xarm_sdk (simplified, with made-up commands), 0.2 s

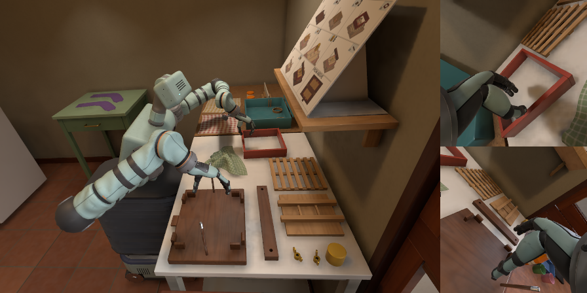R 416 -392 965, 0 0 -100, 100 0 0, 81, tips 13 -10 103, 18 89 104, 3 90 105. L 547 109 864, 0 0 -100, -100 -1 0, 32, tips 13 -18 104, 18 -62 105, 4 -63 105. Base. Camera 502 -900 1455, -7 83 -55, 100 4 -8
right.set_servo_cartesian([415.7, -392.3, 965.4, -179.9, -0.1, 90.0])
right.set_gripper_position(850)
right.move_thumb(12.6, -10.3, 103.3)
right.move_index(17.8, 89.0, 104.3)
right.move_middle(3.4, 89.6, 105.3)
left.set_servo_cartesian([547.3, 108.6, 863.5, 179.8, 0.2, -89.5])
left.set_gripper_position(335)
left.move_thumb(13.0, -18.3, 104.0)
left.move_index(17.7, -61.9, 105.0)
left.move_middle(3.6, -63.4, 105.2)
base.move(0.0, 0.0, 0.0)

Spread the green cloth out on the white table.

right.set_servo_cartesian([415.4, -392.6, 965.0, -179.9, -0.1, 89.9])
left.set_servo_cartesian([546.6, 109.0, 857.1, 179.8, 0.2, -89.4])
left.set_gripper_position(369)
left.move_thumb(12.2, -15.2, 104.7)
left.move_index(17.7, -63.6, 105.8)
left.move_middle(3.6, -62.7, 105.4)
